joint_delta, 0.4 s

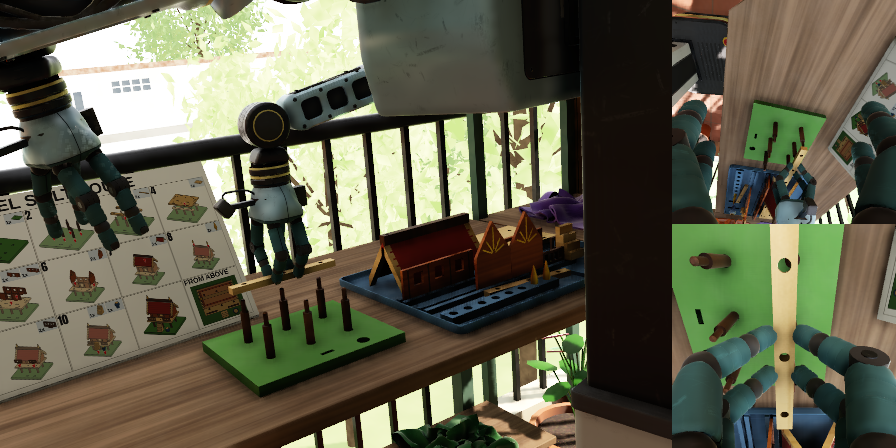R joints 70 13 -95 76 73 -77 77, 471 -11 113, -1 0 -100, 98 -19 -1, 10, tips 18 -13 130, 19 14 131, -19 13 130, -19 -13 130. L joints 47 71 -47 115 88 -88 -137, 424 278 258, 2 -21 -98, 100 7 0, 112, tips 19 66 131, 19 -66 131, -19 -66 131, -19 66 131. Torso joints 800. Base. Camera -298 556 398, 73 -65 -23, -68 -73 -11

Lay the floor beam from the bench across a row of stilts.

R492484499465493512485490t500514493i500476488m500478489r500521489 L500500500500500500500499i500500500m500500500r500501500 B500500500
